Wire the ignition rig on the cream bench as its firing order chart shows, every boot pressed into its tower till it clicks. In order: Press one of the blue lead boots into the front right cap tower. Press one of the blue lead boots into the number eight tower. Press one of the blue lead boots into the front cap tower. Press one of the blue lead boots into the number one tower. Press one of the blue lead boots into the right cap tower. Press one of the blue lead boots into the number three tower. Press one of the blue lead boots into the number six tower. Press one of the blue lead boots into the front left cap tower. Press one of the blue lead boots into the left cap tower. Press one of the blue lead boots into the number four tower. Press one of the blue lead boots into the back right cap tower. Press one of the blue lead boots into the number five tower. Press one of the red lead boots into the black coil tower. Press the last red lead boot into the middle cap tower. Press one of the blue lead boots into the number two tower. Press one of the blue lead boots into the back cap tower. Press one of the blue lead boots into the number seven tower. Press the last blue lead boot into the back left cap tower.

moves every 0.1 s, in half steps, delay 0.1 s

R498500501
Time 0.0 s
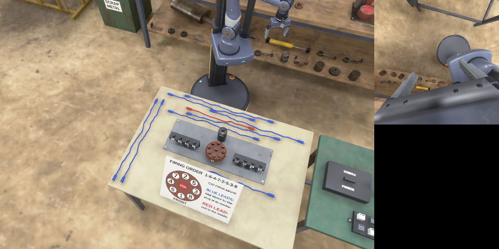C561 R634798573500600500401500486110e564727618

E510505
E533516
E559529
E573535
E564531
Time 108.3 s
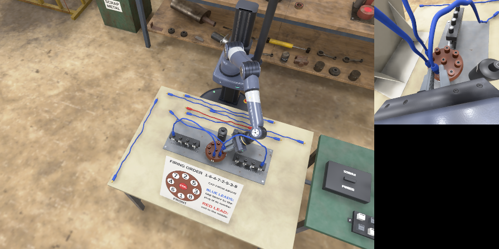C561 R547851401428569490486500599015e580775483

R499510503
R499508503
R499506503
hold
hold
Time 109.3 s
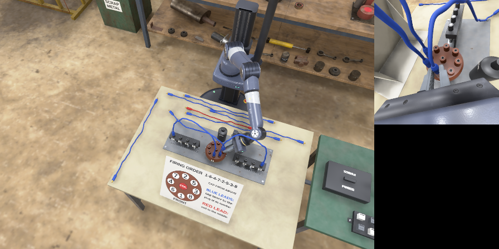C561 R547853401428568490487500599015e580776483

hold
R499504503
R499512503
R497522504
R497526504
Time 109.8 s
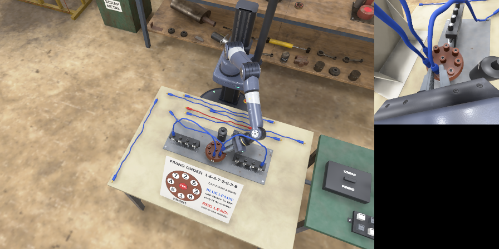C561 R547854401428568490487500599015e581777482

R497528504
R497526504
hold
R497514504
R497504504
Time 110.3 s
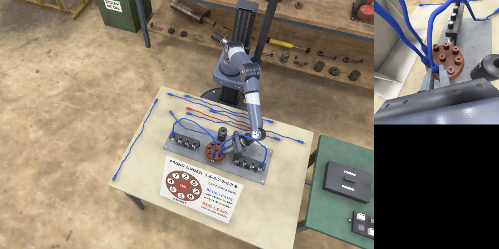C561 R547856401427567490487501599015e581778482

R497500504
R497496504
hold
hold
hold
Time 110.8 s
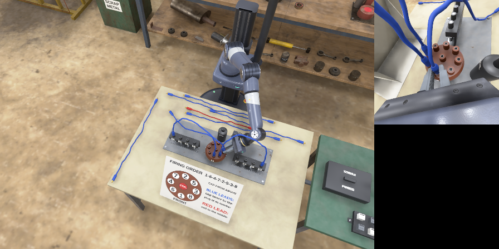C561 R547856401428569490486500599015e580777482

R497498504500500500512
R500496504
R511490503
R523480505
R536464508
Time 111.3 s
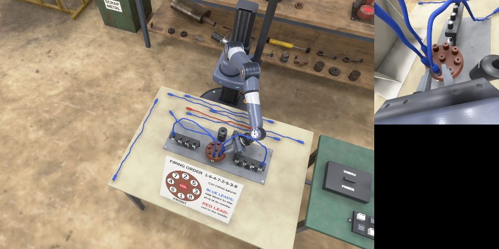C561 R548855402428569490486500599027e581777482

R541452512500500500507
R537444518502494495500
R525446530502486487500
R502464538504478482500
R482486542505474479500
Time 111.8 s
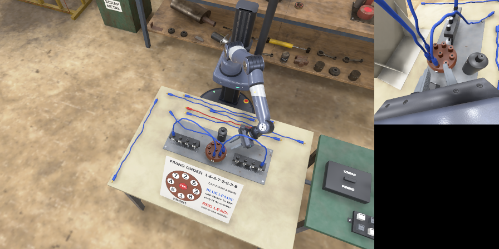C561 R558842406433573486479500598034e583762492

R469502544506472478500
R468506545508472477500
R468506545510472476500
R467504543511472478500
R465504544512472480500
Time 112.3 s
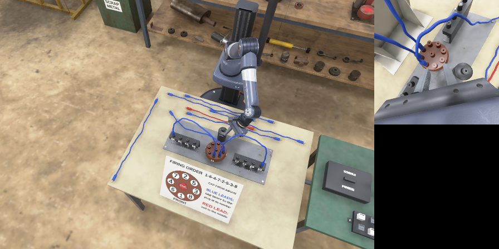C561 R551843416452585477456500590034e574750502

R466506541512472480500
R464508542515472481500
R463506541516472482500
R463506541516470482500
R462508539516470484500
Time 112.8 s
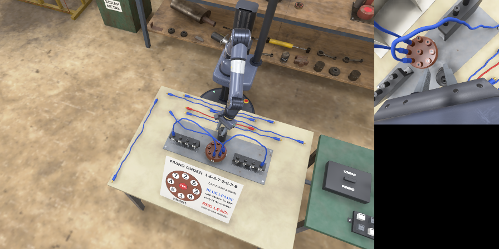C561 R541845427474594478434500575034e565744511

R461508537517470486500
R461510537517472486500
R462512539517470486500
R462514539520470487500
R459516538521470489500
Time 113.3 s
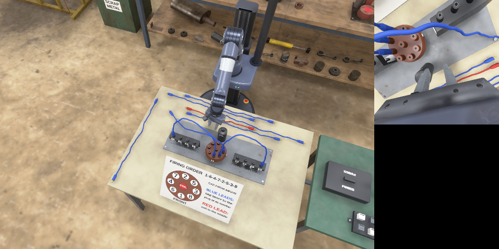C561 R531848437493599488416500554034e556744512

R458518536520470491500
R457518539521472493500
R457518539521472493500
R459518538521470493500
R459518538522470495500
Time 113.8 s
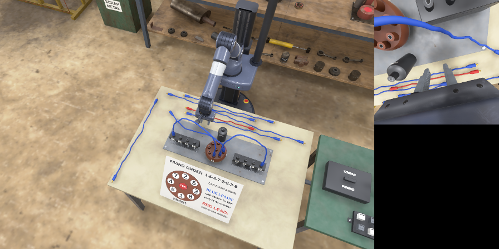C561 R520853447503600507404500529034e547749508

R458520536521472497500
R456520537522472499500
R456518537523470501500
R457516535523470501500
R456514533523470501500
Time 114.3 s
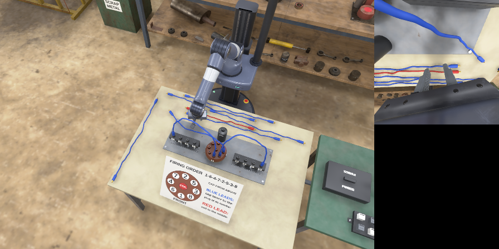C561 R509858457501596528400500502034e540756504

R454512529522472502500
R455510527521472505500
R454506525522470506500
R454500520523470508500
R454498516523472508500
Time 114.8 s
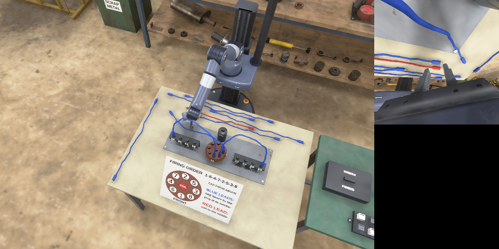C561 R497861465488588547403500475034e537763499

R451494511521470509500
R448492505519470510500
R451506502519472510500
R457524501517474511500
R471538502511484508500
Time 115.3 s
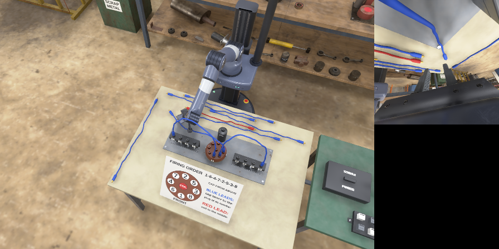C561 R483861467468576557413501450034e535769495

R488540502505492504500
R496526502
hold
hold
hold
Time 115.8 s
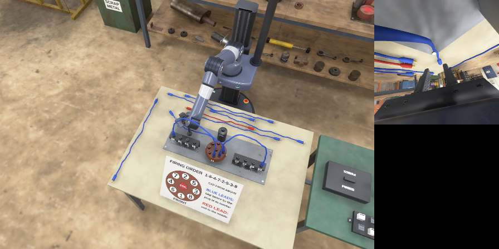C561 R479869467460571558418500443034e533775492

R480510527501502502500
R460522551504502503500
R450528563505502504500
R450528563505502504500
R454530557505502504500
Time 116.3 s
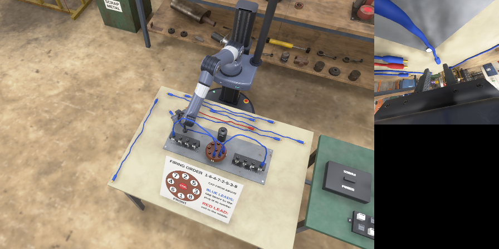C561 R471874477459569560417500444034e529776494

R462532548504500503500
R477528533503500501500
R488524520
R495518507
R499512503
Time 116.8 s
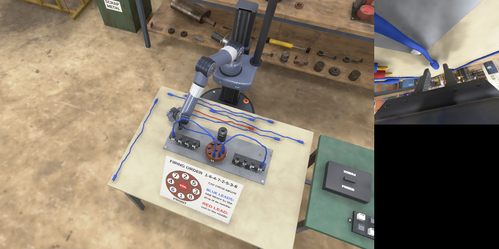C561 R464882486459566563416500445034e522780496

hold
hold
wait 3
R504498503
hold
hold
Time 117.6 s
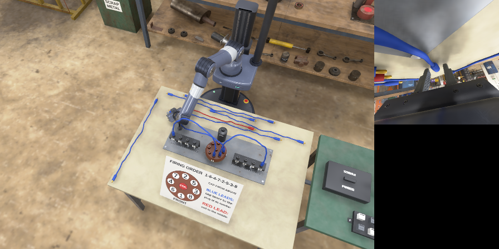C561 R464883486459566563416500445034e521781496

hold
R500502500
R500504500500500500466
hold
R501500502
hold
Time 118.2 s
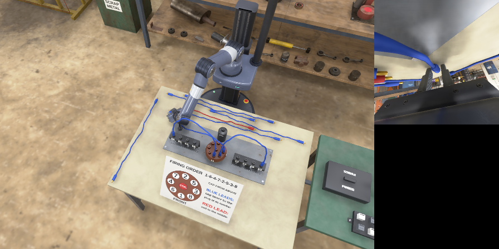C561 R464883486459566563416500445019e521782495

hold
hold
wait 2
R501480502497500499500
R502460504494500497500
R505454502484504491500
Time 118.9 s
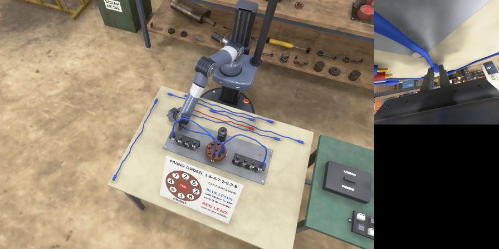C561 R464881486459567562417500445015e522781496

R510460501475506484500
R512470501472506481500
R513480500469508480500
R513486500469508480500
R512486501469506480500
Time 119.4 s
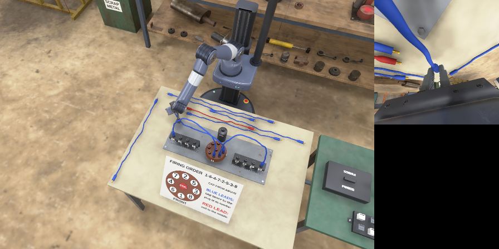C561 R467873486473585545414500450015e522766506

R513484500467506481500
R514484497468506483500
R515482494468506483500
R517480493467506481500
R520478491467506481500
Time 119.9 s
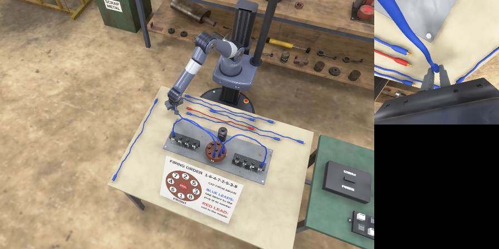C561 R470869485490598518411500454015e522756516

R520474487468504483500
R524468478468504483500
R528464467466504484500
R528462451466506484500
R527460440466506484500
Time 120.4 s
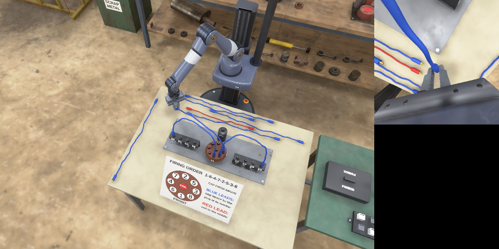C561 R477861478505599488409500458015e524749525

R529458427466506484500
R529456419466508484500
R528456410467510486500
R526458406466514487500
R523464408469516489500
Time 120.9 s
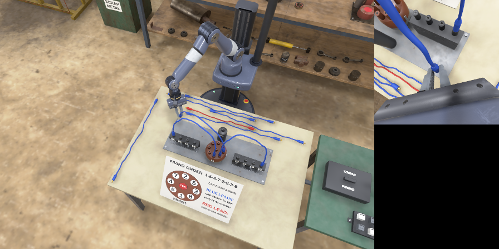C561 R484850456516589458406500465015e526748526

R517468409470520491500
R507476417476526493500
R496486429482532496500
R491500437488532499500
R490512444493530499500
